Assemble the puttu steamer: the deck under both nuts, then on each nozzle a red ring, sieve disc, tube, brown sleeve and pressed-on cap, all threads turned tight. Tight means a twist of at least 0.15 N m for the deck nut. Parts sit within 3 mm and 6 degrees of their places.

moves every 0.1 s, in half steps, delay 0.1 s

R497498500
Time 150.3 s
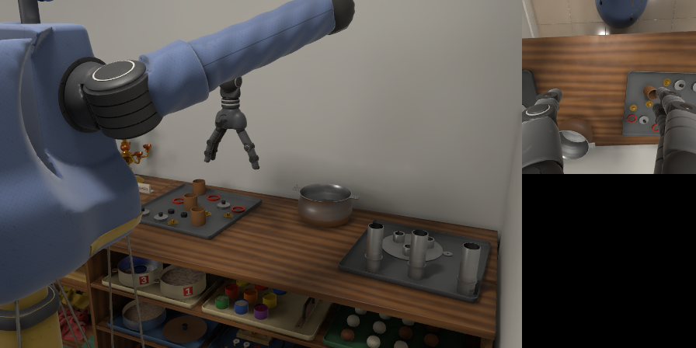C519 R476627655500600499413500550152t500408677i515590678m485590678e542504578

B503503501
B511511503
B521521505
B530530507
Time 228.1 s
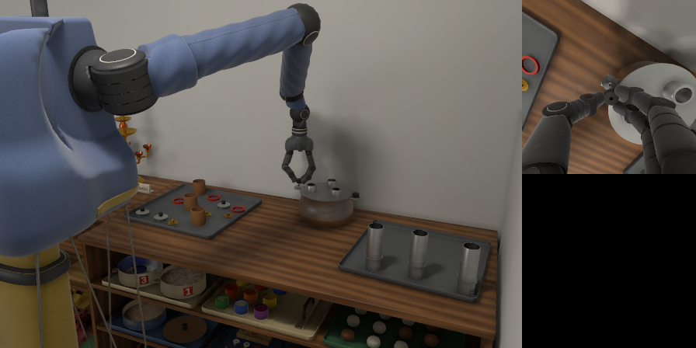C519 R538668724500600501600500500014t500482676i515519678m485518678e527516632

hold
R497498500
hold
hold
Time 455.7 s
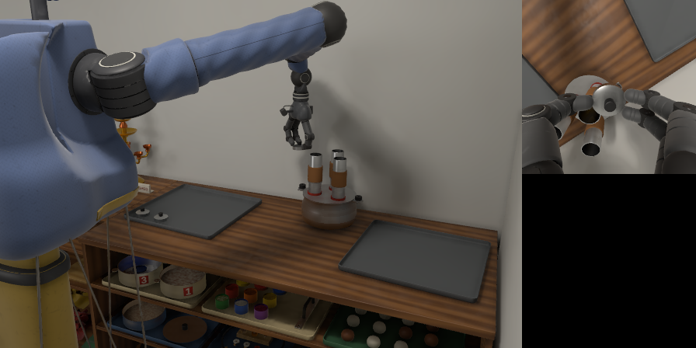C519 R543630711500600500457500590044t500465660i515532660m485531660e544512604

R613466455499492498500e511490467
R605480458499494498500
R593494464500496497500
R572516470
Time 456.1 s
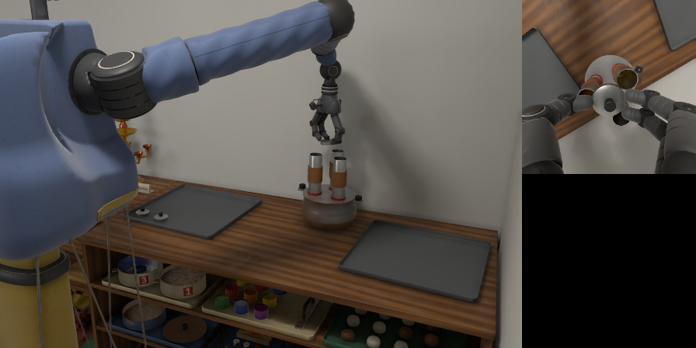C519 R567625702499600500452500588044t500465660i515532660m485531660e546511597

R549532479499498498500
R525538489
R508534497
R498520497
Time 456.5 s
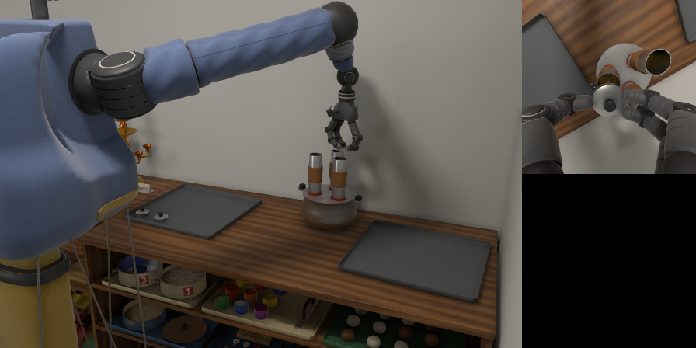C519 R577633698499600500451500587044t500465660i515532660m485531660e548516597

hold
hold
hold
hold
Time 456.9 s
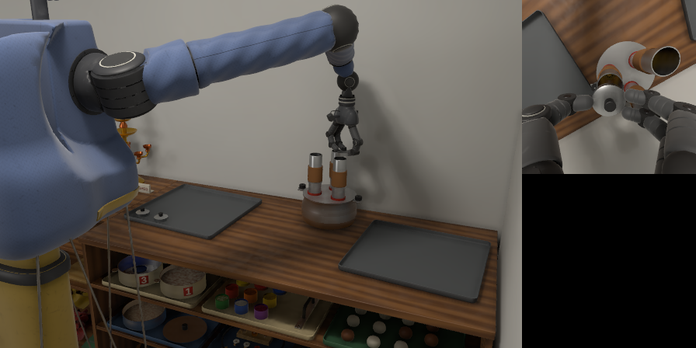C519 R577634698500600500451500587044t500465660i515532660m485531660e548516596

hold
Rt500515495i500485494
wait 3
R496496501
hold
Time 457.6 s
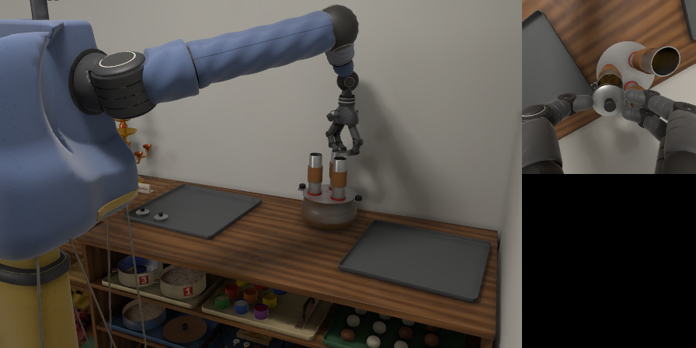C519 R577634698500600500451500587044t500465660i515532660m485531660e548517596

hold
R496496498
hold
hold
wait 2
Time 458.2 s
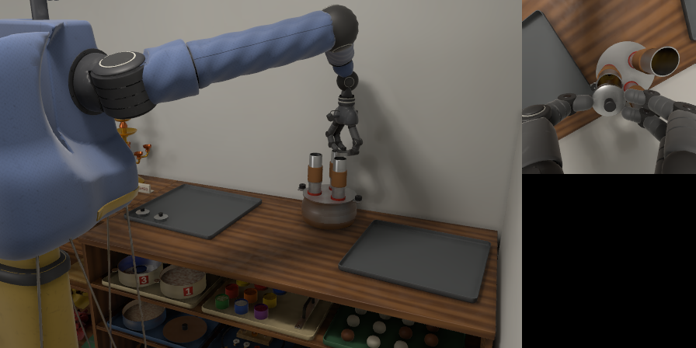C519 R577634698500600500451500587044t500465660i515532660m485531660e548517596

hold
R495496496503500500500t500518493i500483492m500484494
R491498494507500502500t500519492i500482492m500483493e506504488
R490500493508500504500
R487500492508500504500
R487502492509500506500
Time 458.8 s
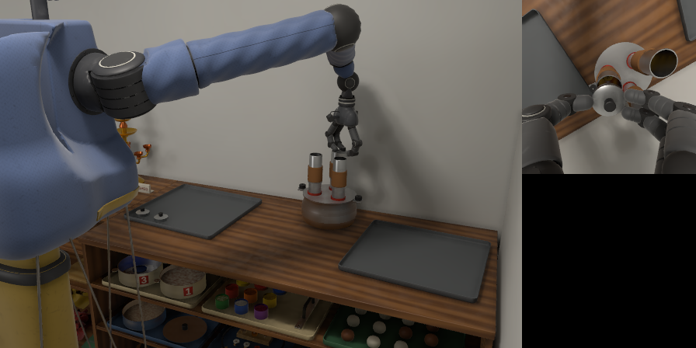C519 R575634697498600504451496587044t500465660i515532660m485531660e550517591

R488500494
R486500495504500502500
R488498497
R492500496
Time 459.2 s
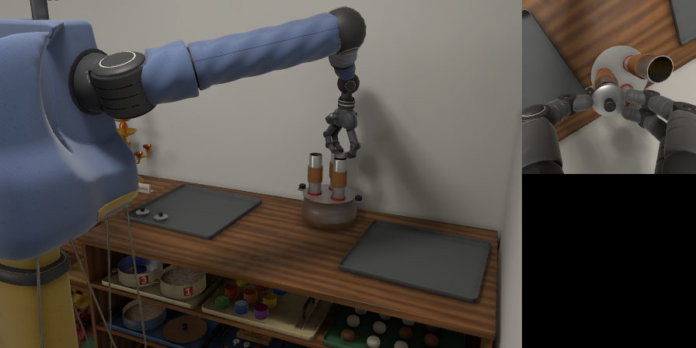C519 R573635696496600508452491587044t500465660i515532660m485531660e551518587

R495500496
R496502498
R497502500
R497502500
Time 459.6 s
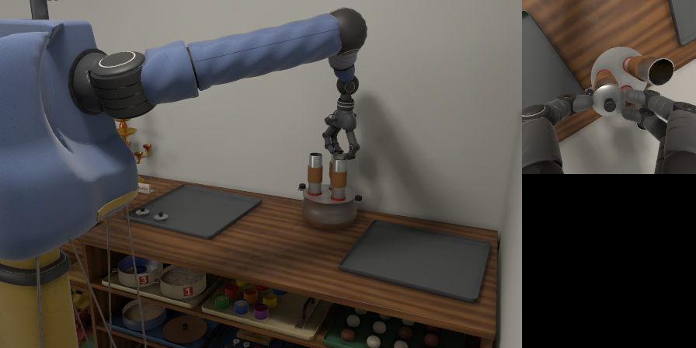C519 R573636696496600508452491587044t500465660i515532660m485531660e552519587

R496504498
R496504498
R496506498
R497506500
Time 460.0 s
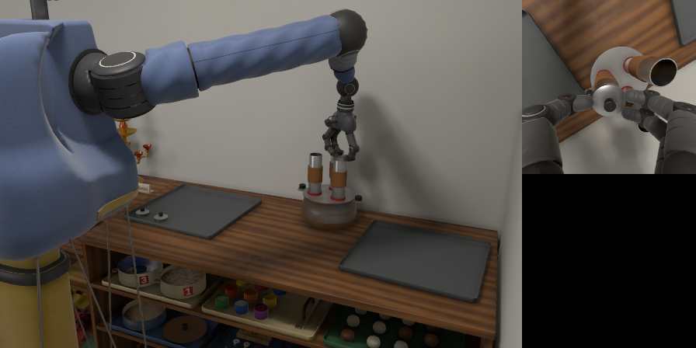C519 R573638696496600508452491587044t500465660i515532660m485531660e552520587

R497508500
R497506500
R496508498
R496512498
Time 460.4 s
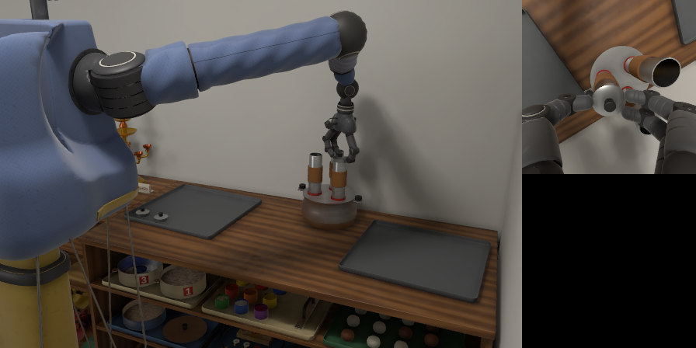C519 R573639696496600508452491587044t500465660i515532660m485531660e552520587

R496516498
hold
R499514498
hold
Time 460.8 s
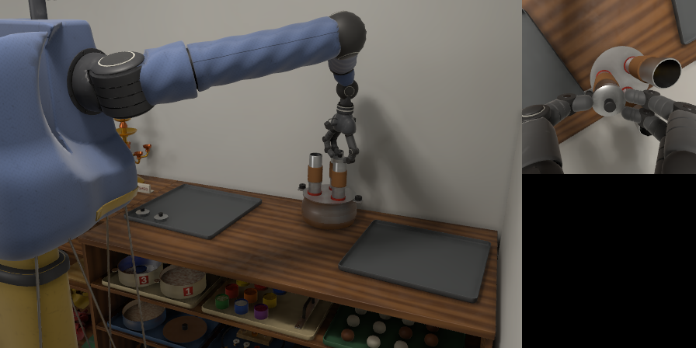C519 R573640696496600508452491587045t500464659i515532660m485531660e552521587

hold
R496502498t500514495i500487496m500488496
R496492498t500504499i500496499m500496499
R496488498t500499501i500501500m500501500
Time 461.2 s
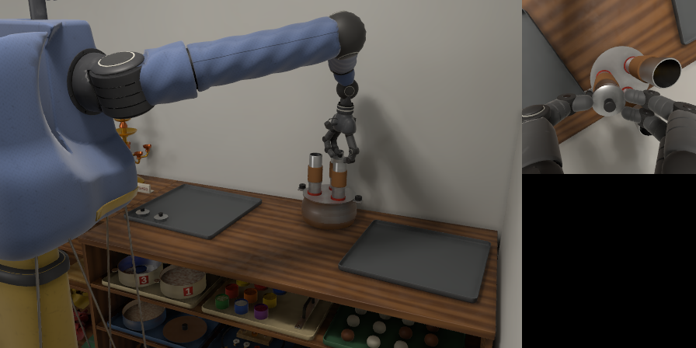C519 R573639696495600508452491587045t500464660i515531660m485531660e552521587

R496484498t500498503i500502500m500502500
R495480496t500496506i500504501m500504500
R493474498t500495507i500506505m500506504
R493462500t500490513i500510516m500510516
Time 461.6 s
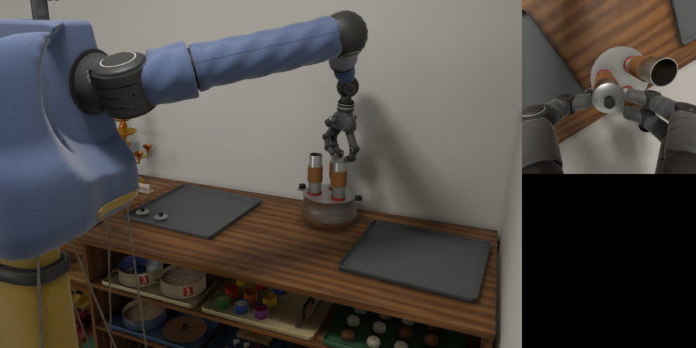C519 R573636696496600508452491587053t500460665i515535662m485534661e552519586

R488452501t500493511m500509516e493478508
R470450502i500505510m500506511
R444458504t500498503i500504505m500505505
R413478507497500500500
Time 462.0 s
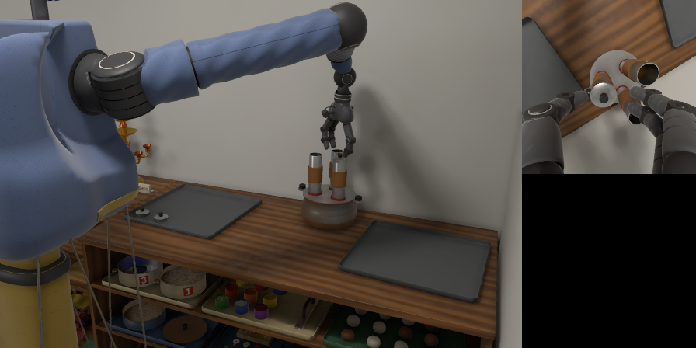C519 R567627697496600508452491587070t500452677i515545677m485545677e551514585

R388498510t500500499e496502518
R374518511497502500500t500500499i500501500e495506524
R369530511e494512529
R369538511t500499500e493518535
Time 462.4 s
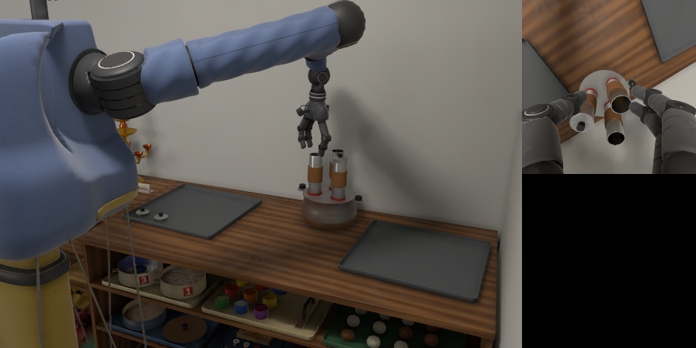C519 R542630699497600506453493588073t500452676i515547678m485548678e550514588

R371542510498500501500e490522544
R371546510498502501500e488524551
R374548511498502501500e486526555
R375548512e482528560
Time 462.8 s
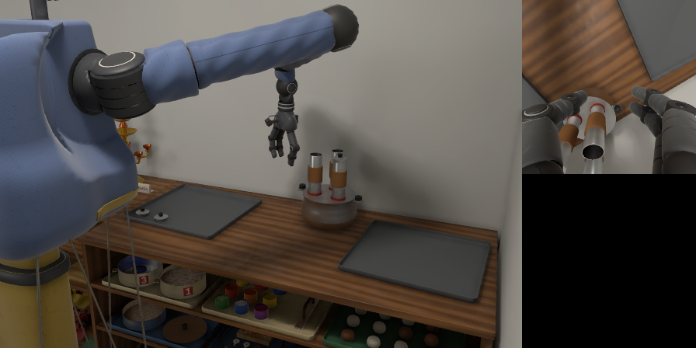C519 R515640701497600505453494588074t500451676i515547678m485548678e547517599

R374550511498502501500e477530567
R374548511499502498500e472532573
R371548510e467532576
R372548512498500501500e466532575
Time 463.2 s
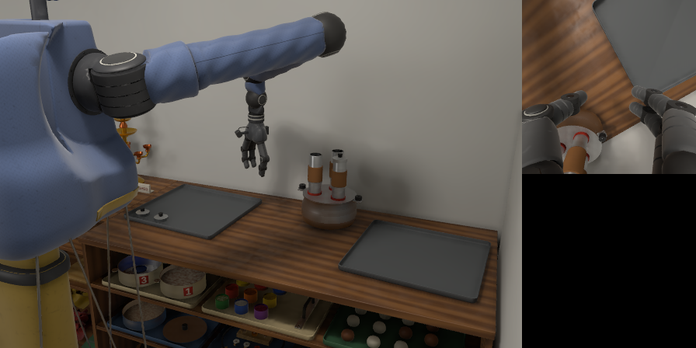C519 R488652703499600504454496589074t500451676i515547678m485548678e541523615

R374550511498502501500e459538580
R375548509e451542583
R375548509499502498500e447542583
R374548511e443542581
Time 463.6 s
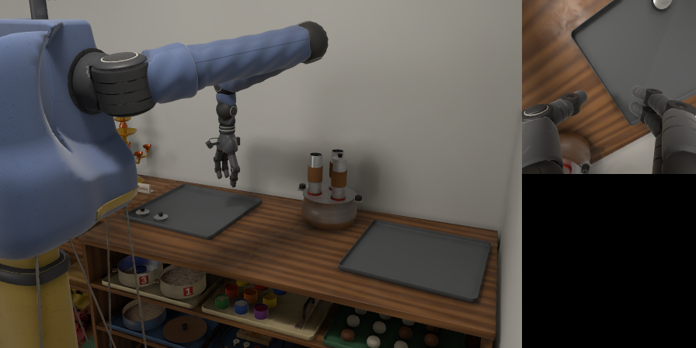C519 R462663705499600502456498590074t500451676i515547678m485548678e530530633

R372548512e437544580
R374548511498500501500e432548580
R375548509498502501500e423550578
R375550509500502500500e419550576
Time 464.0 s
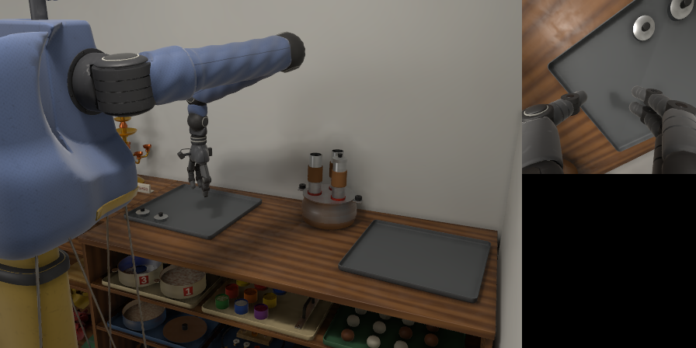C519 R436673708500600501457499590074t500451676i515547678m485548678e514539651

R374550508e416552571
R379548511500500500500
R386558507
R407552509500500500500
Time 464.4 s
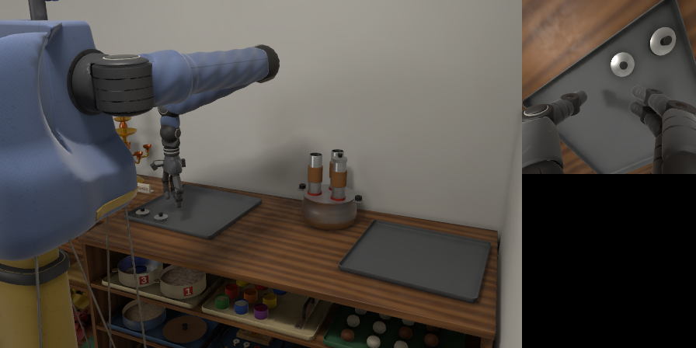C519 R410685710500600500457500590074t500451676i515547678m485548678e495550666

R432552505e444548531
R462548503e466536518
R483540500
R494522499
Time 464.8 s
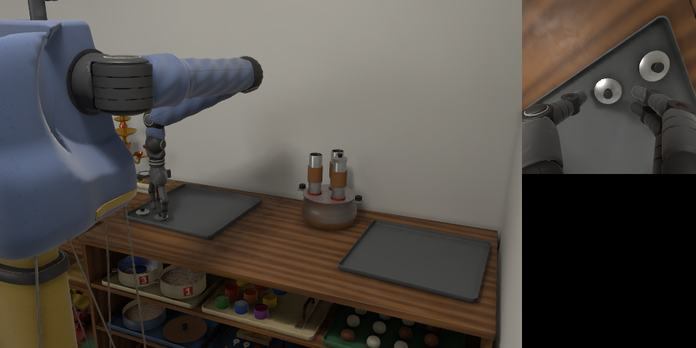C519 R401696711500600500457500590074t500451676i515547678m485548678e486559670

hold
R499498498
hold
hold
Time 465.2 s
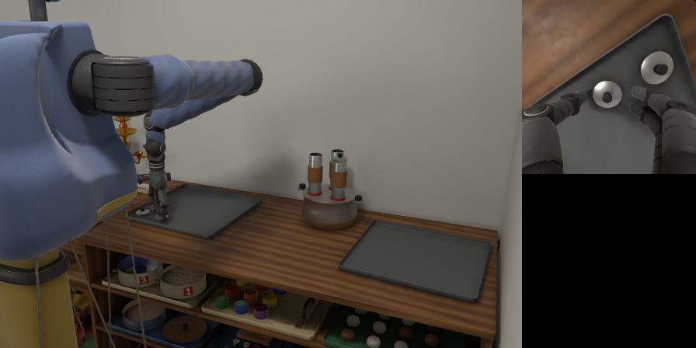C519 R400697711500600500457500590074t500451676i515547678m485548678e486559670

hold
hold
hold
R499500498
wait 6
R499506498t500505494i500495494m500495494
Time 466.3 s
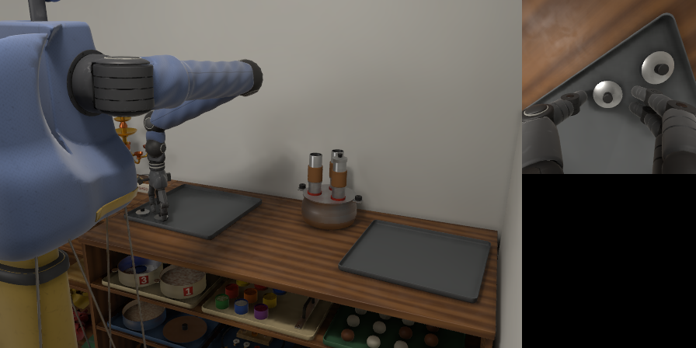C519 R401697711500600500457500590074t500451676i515547678m485548678e486560670

R499514498
R499516498t500505493i500495493m500495493
R499514498t500505492i500496492m500496492
R499512498t500505493i500496493m500496493
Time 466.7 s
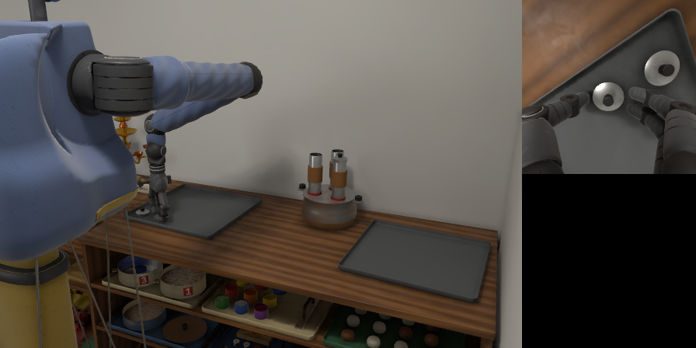C519 R401701710500600500457500590060t500458669i515540670m485541670e486562670

R497510500i500496493m500496493
R497508500t500501497i500495493m500495493
R496506498t500501498i500495495m500495495
R499504498t500501497i500496497m500496497
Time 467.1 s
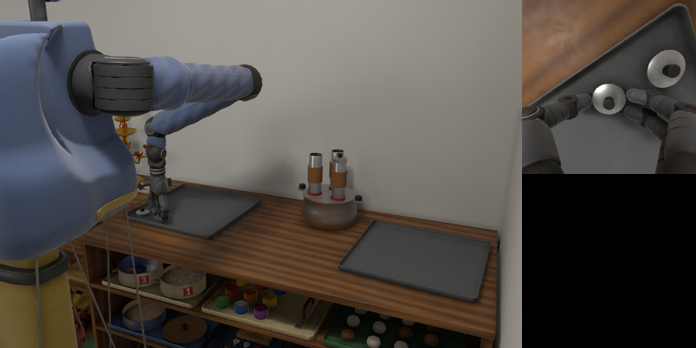C519 R401703710500600500457500590050t500462663i515534661m485534661e486564670

R499502498t500502496i500496499m500496499
Rt500503497i500495500
Rt500500502i500499500m500499500
Rt500503502i500498499m500498499
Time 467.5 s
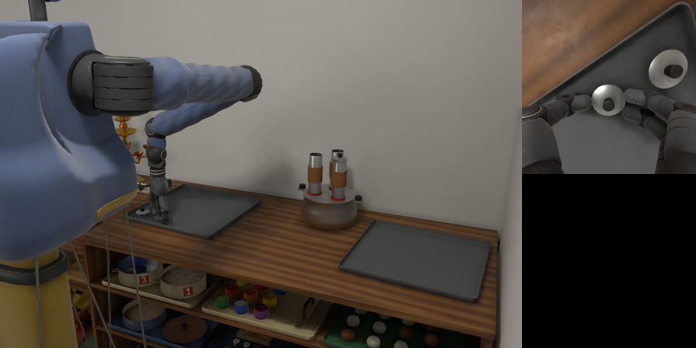C519 R401703710500600500457500590047t500462661i515531660m485532661e486564670

Rt500506501i500497498m500496498
Rt500509499i500495498m500494498
Ri500494498
Rt500508496i500492498m500493498
hold
R497498500t500509495i500491497m500492497
R497494500t500515494i500487495m500488496
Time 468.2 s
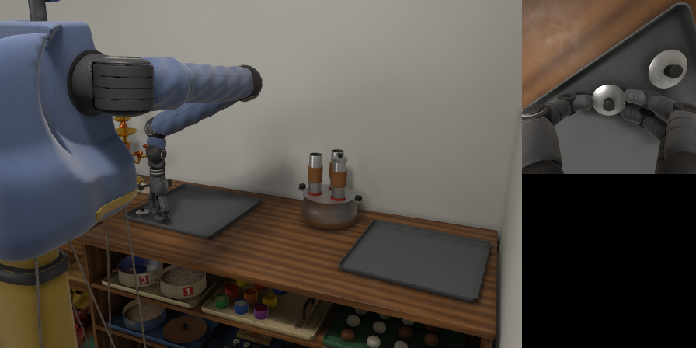C519 R401703710500600500457500590045t500464660i515532660m485531660e486564670

R499486498t500516493i500486494m500487495
R499472498
R504458499e509468499
R520440500
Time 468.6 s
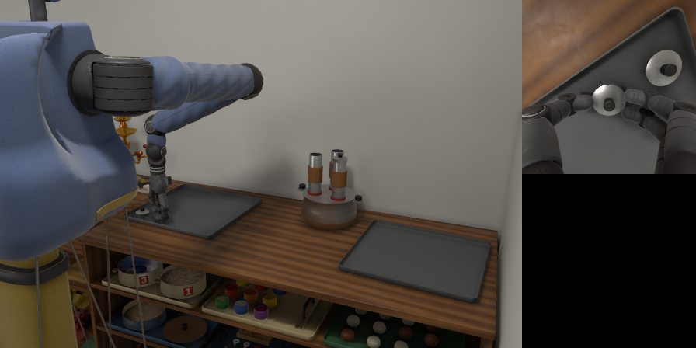C519 R402696710500600500457500590044t500465660i515532660m485531660e487560670

R540426503
R567420503
R591418505
R605422508
